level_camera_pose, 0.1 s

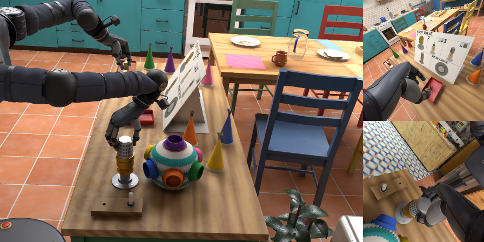R -130 665 992, 0 100 0, -89 0 -45, 42, tips 15 19 124, 22 76 126, 3 75 125, -12 69 122, -27 71 109. L -176 542 1353, 32 93 -17, -46 0 -89, 16, tips 15 -25 124, 15 -69 126, 7 -44 74, -10 -40 66, -21 -38 59. Base. Camera 1615, 4 50 87, 100 -7 0
R467666498500600500411500455042t500500500i500500500m500500500r500500500l500500500 L456636588532593483454500411016t500500500i500500500m500500500r500500500l500500500 B500500500

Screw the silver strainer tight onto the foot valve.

R468666498500600500400500501027t503523495i499486497m500493498 Ll500499499
